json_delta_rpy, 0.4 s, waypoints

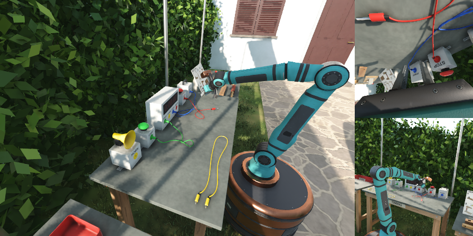R 582 -156 118, 54 -40 -74, 60 80 0, 32. Camera 291 1038 618, 34 -79 -51, -91 -41 1

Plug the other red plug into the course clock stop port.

{"arm": {"position": {"x": -46.7, "y": 0.9, "z": 4.2}, "rotation": {"roll": 1.7, "pitch": 2.6, "yaw": -27.7}}}
